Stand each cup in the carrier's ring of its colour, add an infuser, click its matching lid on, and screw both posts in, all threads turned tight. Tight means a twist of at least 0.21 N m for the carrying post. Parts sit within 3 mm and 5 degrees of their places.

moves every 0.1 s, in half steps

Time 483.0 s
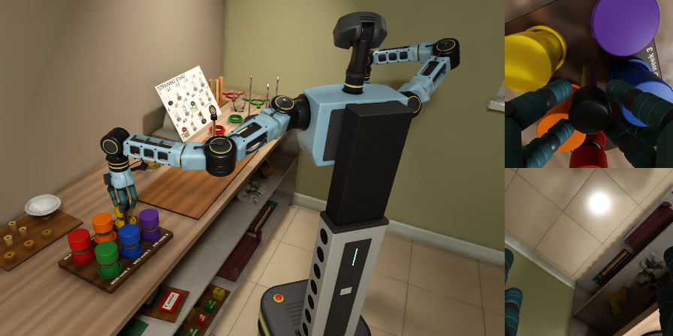C531 R624663657500600500404500471112t519434631i519566631m481566631r481434631e685589615 L406693502500600500572500431025t519520631i519480631m481480631r481520631e482641494

L502498499500392500500
L502498499500436500500
hold
hold
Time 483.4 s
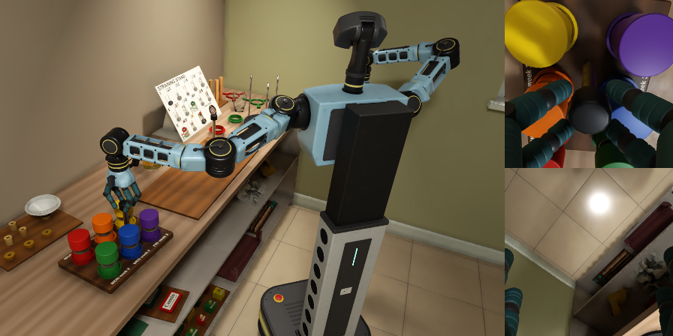C531 R624664657500600500404500471112t519434631i519566631m481566631r481434631e685589615 L406693502500600499593500462025t519520631i519480631m481480631r481520631e482643495

hold
hold
L503498497501504502500t500496500i500505500m500504500r500495500
L503498497501508502500
L503498497500510500500t500496500i500505500m500504500r500495500
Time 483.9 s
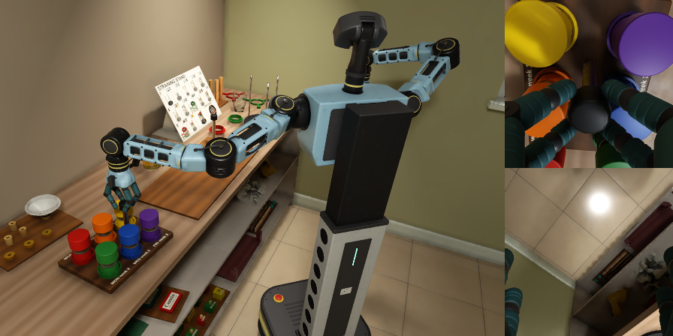C531 R624664657500600500404500471112t519434631i519566631m481566631r481434631e685589615 L406693502500600500592500461019t519518631i519483631m481482631r481517631e482643495

L502498499500514500500t500496500i500505500m500504500r500495500
L502498499500526500500t500496500i500505500m500504500r500495500
L502498499500540500500t500496500i500499500m500504500r500495500
L502498499502552499500t500501500i500499500m500504500r500500499
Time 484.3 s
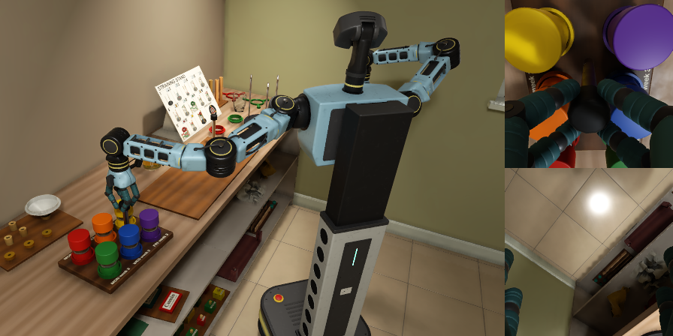C531 R624664657500600500404500471112t519434631i519566631m481566631r481434631e685589615 L406693502500600500587500450013t519514631i519485632m481486631r481514632e482642495

L502498499500560500500t500498499i500507498m500504499r500494498
L502498499500564500500t500493497i500516494m500511495r500486494
L502498499500566500500t500490496i500518492m500512494r500484493e500500500
L504498499500566500500i500516493m500512494
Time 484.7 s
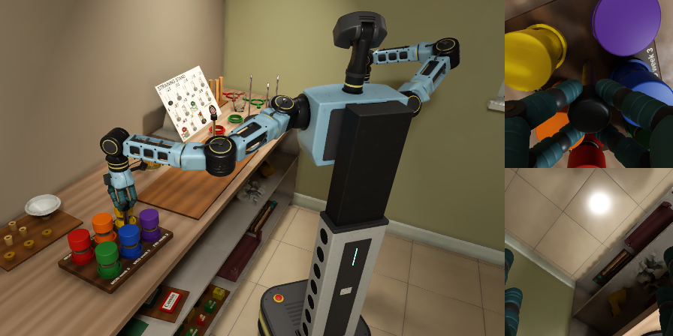C531 R624663657500600500404500471112t519434631i519566631m481566631r481434631e685589615 L406693502500600500563500422009t520512630i519487631m481490630r481510630e482641494

L504498499500566500500t499491497m500512495r500486494
L504498499500566500500t499491497i500516493
L504498499500566500500m500512495r500486494
L504498499500566500500t499491496i500517492r500485493
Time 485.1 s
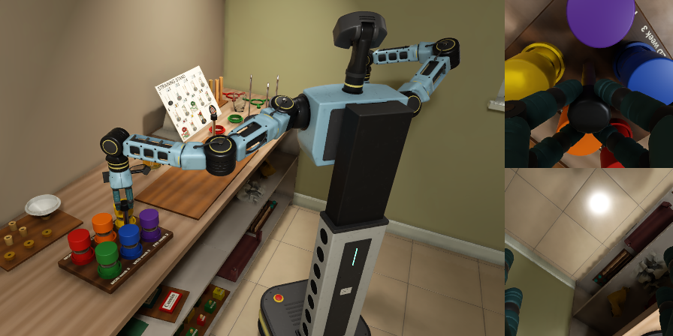C531 R624664657500600500404500471112t519434631i519566631m481566631r481434631e685589615 L406693502500600500531500405008t520511630i519487631m481490630r481510630e482640494

L504498499500566500500m500513494
L504498499500566500500t499490496i500519491m500515493r500483492e498500501
L504498499500566500500t499489495i500521490m500517492r500481491
L504498499500566500500
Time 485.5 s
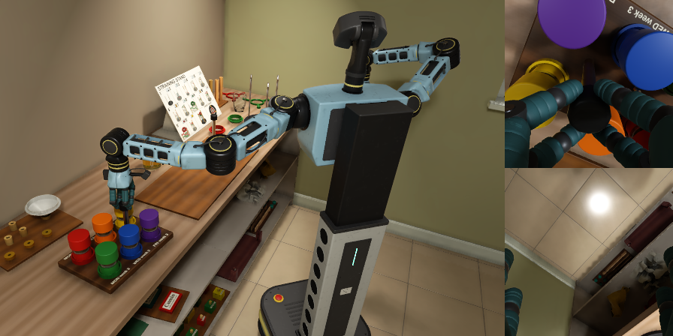C531 R624663657500600500404500471112t519434631i519566631m481566631r481434631e685589615 L406693502500600500496500400008t520511630i519488631m481491630r481509630e482640494

L504496499500566500500m500516492
L504496499500566500500
L504496499500566500500
L503496497500566500500e498498501
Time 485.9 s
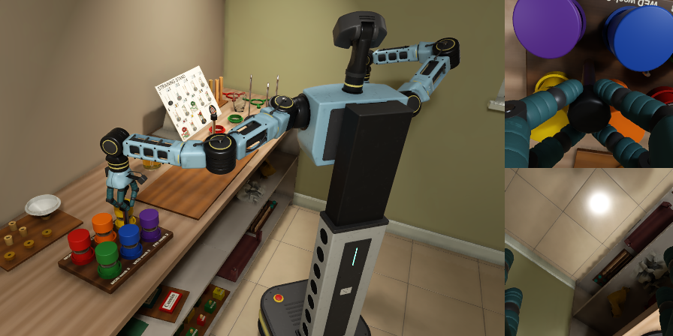C531 R624664657500600500404500471112t519434631i519566631m481566631r481434631e685589615 L406693502500600500461500408008t520511630i519488631m481491630r481509630e482639493

L503498497500566500500
L503498497500564500500
L503496497500564500500
L503496497500566500500
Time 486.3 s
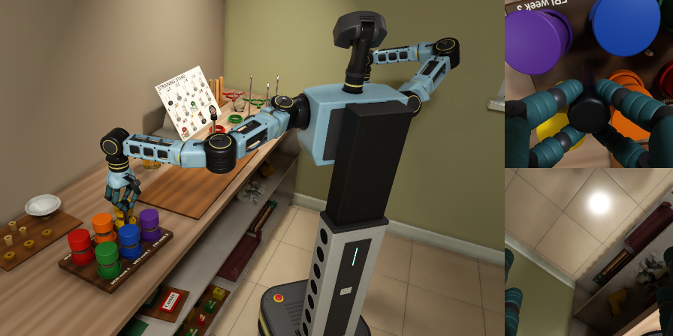C531 R624664657500600500404500471112t519434631i519566631m481566631r481434631e685589615 L406693502500600500435500424008t520511630i519488631m481491630r481509630e482638493

L503496497500566500500
L503496497500566500500e498500501
L503496497500566500500
L501496498500566500500
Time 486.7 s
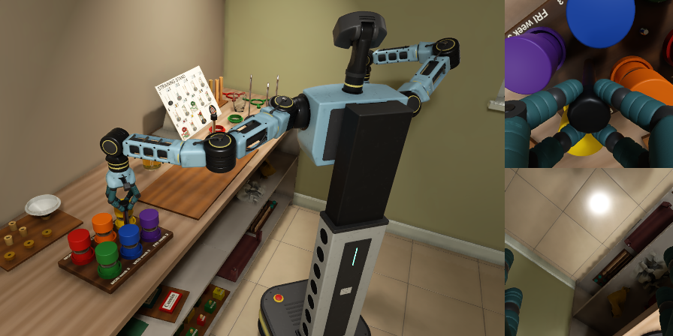C531 R624664657500600500404500471112t519434631i519566631m481566631r481434631e685589615 L406693502500600500411500455008t520511630i519488631m481491630r481509630e482638493

L501496498498566501500
L501496498498566501500
L503496497500566500500
L501496498500566500500e500498500
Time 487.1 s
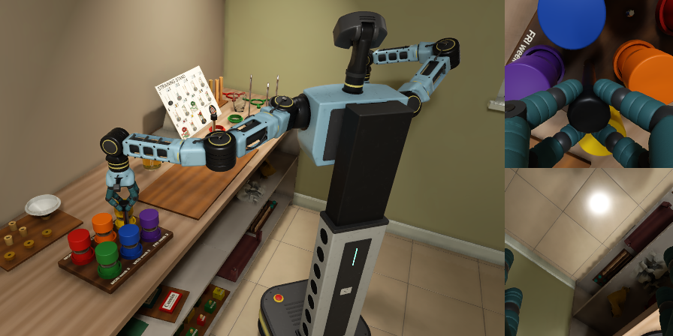C531 R624664657500600500404500471112t519434631i519566631m481566631r481434631e685589615 L406693502500600500401500489008t520511630i519488631m481491630r481509630e482637493

L501496498500566500500
L501496498500566500500
L501496498500566500500
L501496498500566500500
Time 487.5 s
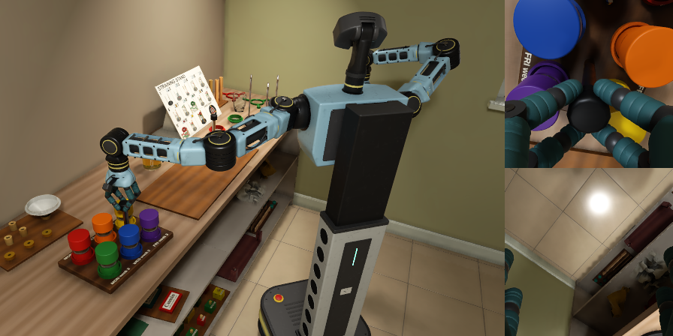C531 R624664657500600500404500471112t519434631i519566631m481566631r481434631e685590615 L406693502500600500403500525008t520511630i519487631m481491630r481509630e482636493

L501496498500566500500e502498499
L501496498501566502500
L501496498501566502500
L501496498501566502500
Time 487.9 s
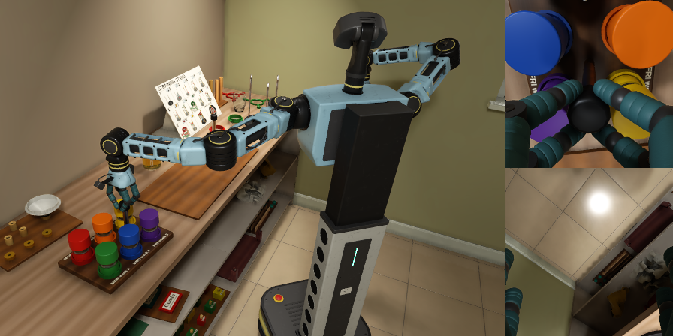C531 R624664657500600500404500471112t519434631i519566631m481566631r481434631e685590615 L406693502500600500418500557008t520511630i519488631m481491630r481509630e482636493

L501496498500566500500
L501496498500564500500e498498501
L501496498500564500500
L501496498500566500500
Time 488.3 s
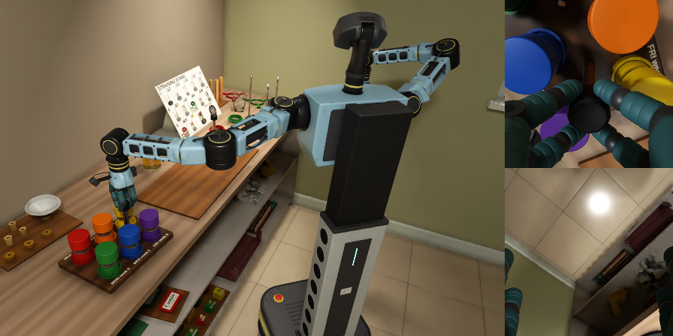C531 R624664657500600500404500471112t519434631i519566631m481566631r481434631e685590615 L406693502500600500443500582008t520511630i519488631m481491630r481509630e482635493

L501496498500566500500
L499496498500566500500e501500502
L499496498501566502500
L499496498501566502500
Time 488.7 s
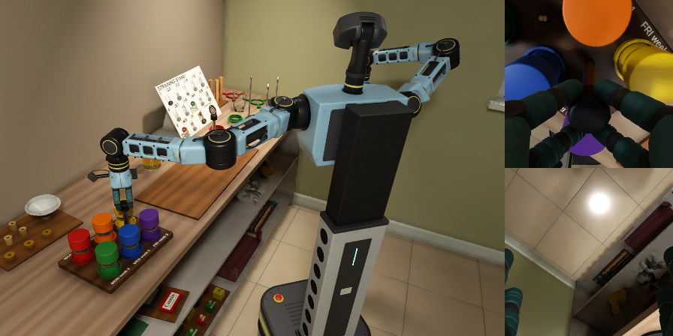C531 R624663657500600500404500471112t519434631i519566631m481566631r481434631e685590615 L406693502500600500475500597008t520511630i519488631m481491630r481509630e482635493

L499496498501566502500
L499496498500566500500
L500496500500566500500
L500496500500566500500e498498501
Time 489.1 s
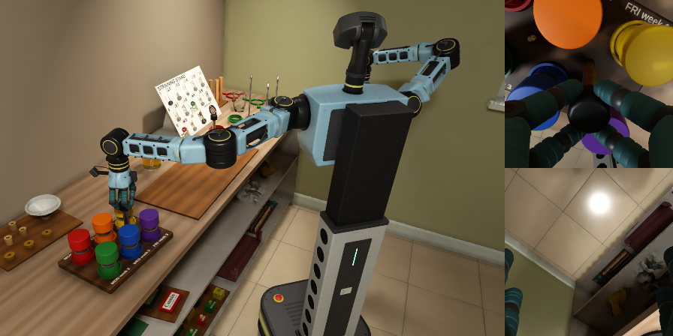C531 R624664657500600500404500471112t519434631i519566631m481566631r481434631e685589615 L406693502500600500506500600007t520511630i519488631m481491630r481509630e482634493

L500496500500566500500
L500496500500566500500
L500496500500566500500
L500496500500566500500e501504502
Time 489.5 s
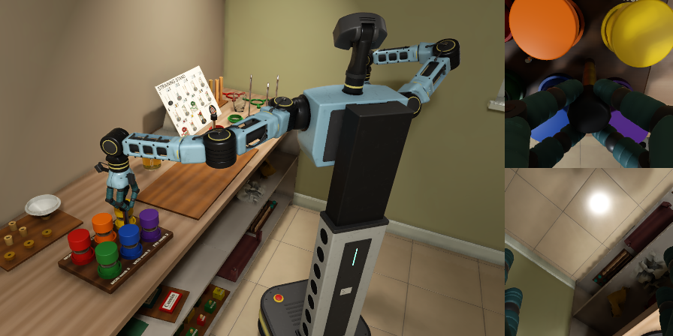C531 R624663657500600500404500471112t519434631i519566631m481566631r481434631e685590615 L406693502500600500544500590007t520511630i519488631m481491630r481509630e482634493

L500496500500566500500
L500496500500566500500
L502496499500566500500
L502496499500566500500
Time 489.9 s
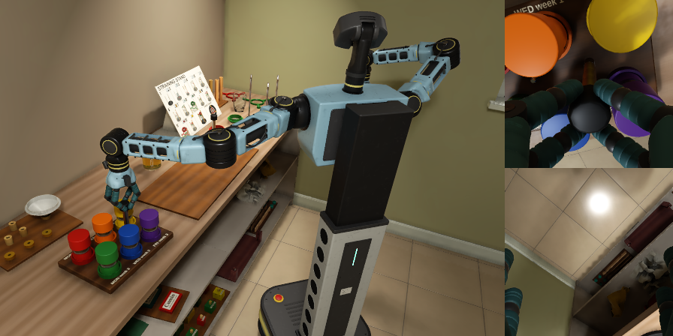C531 R624663657500600500404500471112t519434631i519566631m481566631r481434631e685589615 L406693502500600499573500568007t520511630i519488631m481491629r481509630e482634493

L502496499502566499500
L502496499502566499500
L502496499500564500500e500500500
L502498499500484500500
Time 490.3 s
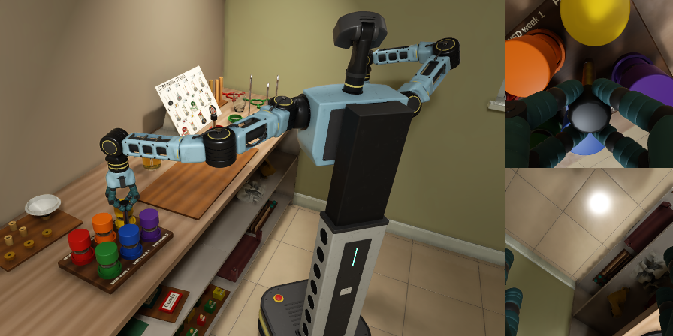C531 R624664657500600500404500471112t519434631i519566631m481566631r481434631e685589615 L406693502500600500592500540006t520510629i519488631m481493629r481509630e482633493

hold
hold
hold
hold
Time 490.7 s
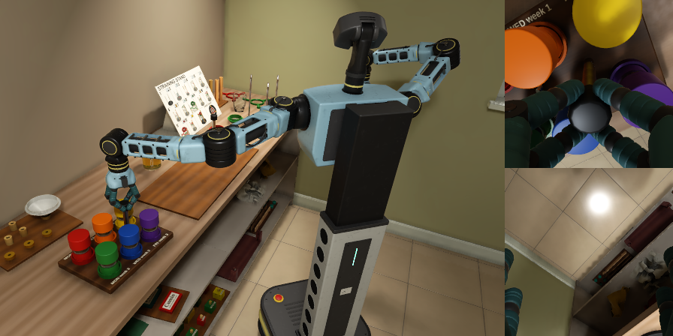C531 R624663657500600500404500471112t519434631i519566631m481566631r481434631e685589615 L406693502501600500583500556006t520510630i519489631m481492629r481508630e482633493

L504498501499504502500t498488495i500522489m500517491r500481489
L504500501499512502500t498487494i500523488m500518490r500479488
L504500499501520502500
L502500499500522500500
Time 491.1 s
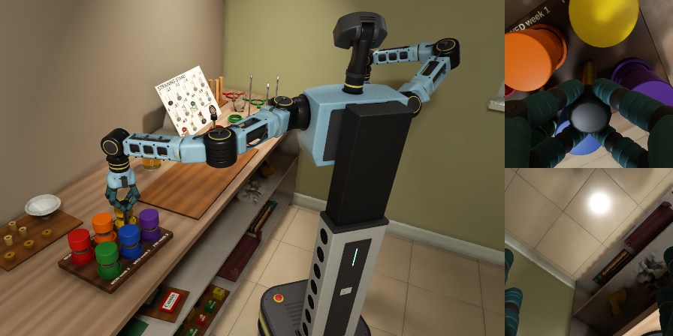C531 R624663657500600500404500471112t519434631i519566631m481566631r481434631e685589615 L406693502499600500586501551005t520509629i519488631m481493629r481508630e482633492

L502500499500524500500
L502500499500524500500
L502500499500524500500
L502498499500524500500
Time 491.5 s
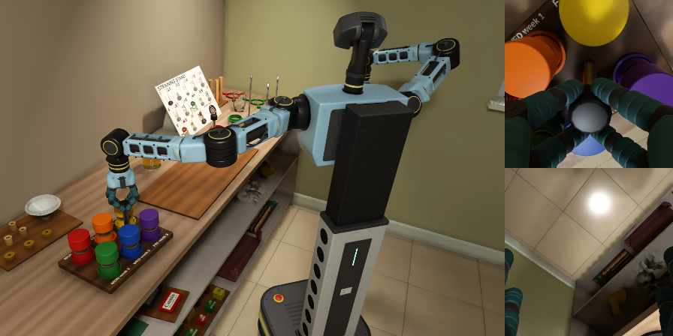C531 R624663657500600500404500471112t519434631i519566631m481566631r481434631e685589615 L406693502499600500592501540005t521509629i519488631m481494629r481508630e482633492

L502498501499520498500
L504498501500516500500
L504498501500512500500
L504498501500510500500
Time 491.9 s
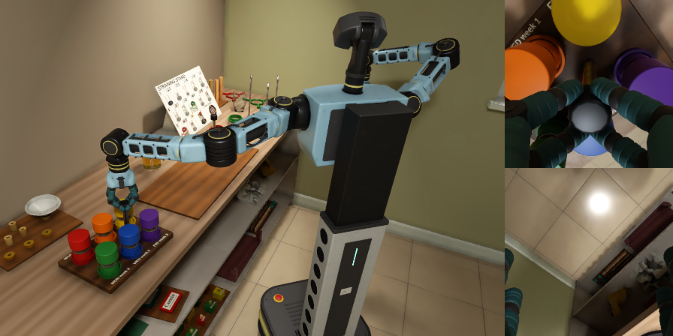C531 R624663657500600500404500471112t519434631i519566631m481566631r481434631e685589615 L406693502499600500595501533005t521509629i519488631m481494629r481508630e482632492

L504498501500510500500
L502498501500510500500
L502498501500510500500
L502498501500510500500e499508502
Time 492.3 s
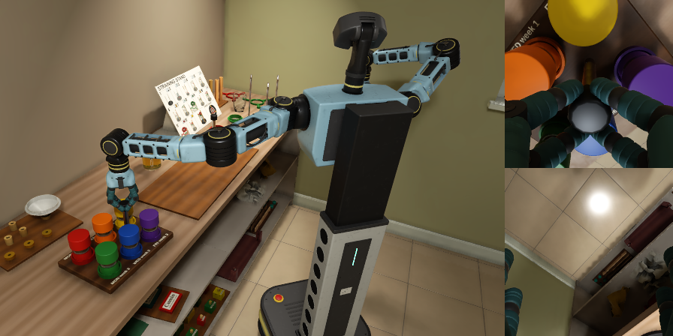C531 R624663657500600500404500471112t519434631i519566631m481566631r481434631e685590615 L406693502499600500596501528005t521508629i519488631m481494629r481508630e482632492

L504498501500510500500
L504498501500510500500
L504498501500510500500
L504498501500510500500
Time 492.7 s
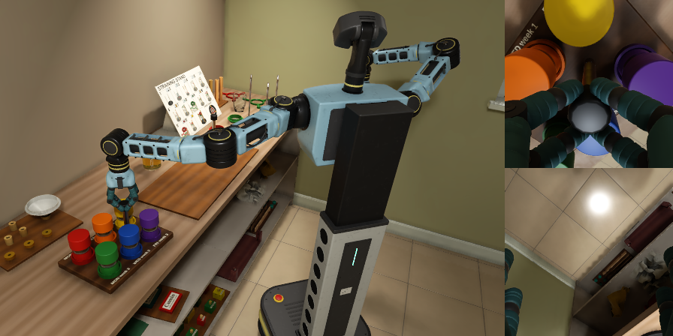C531 R624663657500600500404500471112t519434631i519566631m481566631r481434631e685589615 L406693502499600500597501524005t521508629i519488631m481494629r481508630e483633492

L504498501500510500500
L504498501500510500500
L504498501500510500500
L502498501500510500500
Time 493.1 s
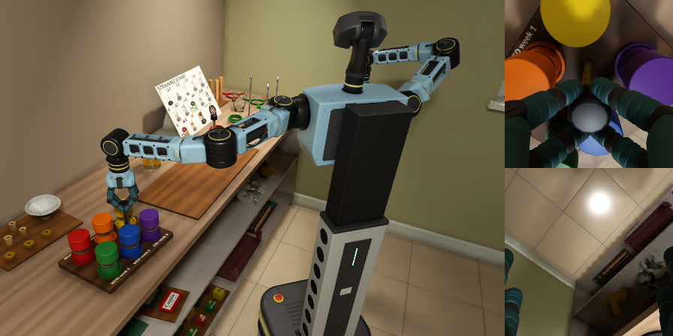C531 R624663657500600500404500471112t519434631i519566631m481566631r481434631e685589615 L406693502499600500598501520004t521508629i519488631m481494629r481508630e483633492

L502498499500498500500
hold
hold
hold
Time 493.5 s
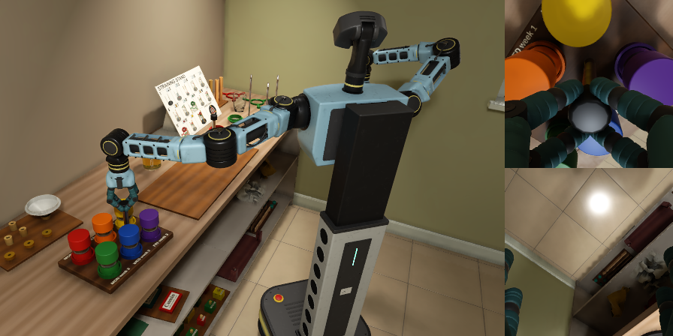C531 R624663657500600500404500471112t519434631i519566631m481566631r481434631e685589615 L406693502499600500598501522004t521508629i519488631m481494629r481508630e482633492

hold
L504498501500504500500i500525487m500516490
L504500501499508498500t497488495m500517490r500479488
L504500501499510498500
L504500501499510498500t497488494i500526486
